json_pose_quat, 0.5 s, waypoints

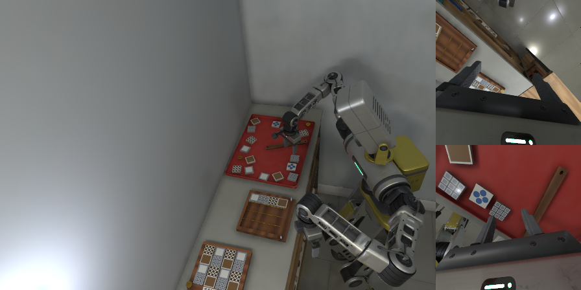R 256 -409 75, 1 -2 -100, 36 -93 2, 55. L 402 221 297, 0 0 -100, 0 100 0, 110. Base. Camera 649 830 1466, -2 -71 -71, -97 19 -16
{"right": {"position": [0.256, -0.409, 0.075], "rotation": [0.010, 0.983, 0.182, 0.004], "gripper": 0.055}, "left": {"position": [0.402, 0.221, 0.297], "rotation": [0.000, 0.000, -1.000, 0.000], "gripper": 0.110}, "base": [0.000, 0.000, 0.000]}

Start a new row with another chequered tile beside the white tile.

{"right": {"position": [0.129, -0.551, 0.060], "rotation": [-0.002, 1.000, -0.017, 0.000], "gripper": 0.058}, "left": {"position": [0.401, 0.221, 0.298]}}
